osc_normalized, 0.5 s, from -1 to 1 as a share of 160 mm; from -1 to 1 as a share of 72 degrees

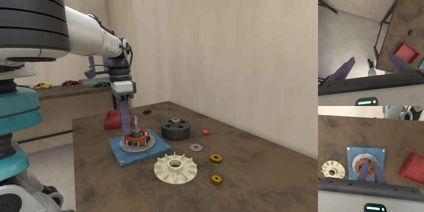R 281 -389 63, -1 -1 -100, 48 88 -1, 21. L 500 80 240, 0 0 -100, 0 -100 0, 128. Base. Camera -35 -801 292, 74 61 -29, 63 -78 -5

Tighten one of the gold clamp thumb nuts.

[0.021, 0.017, -0.001, 0.001, -0.002, -0.826, 1.00, 0.000, 0.000, 0.000, 0.000, 0.000, 0.000, -1.00, 0.000, 0.000, 0.000]
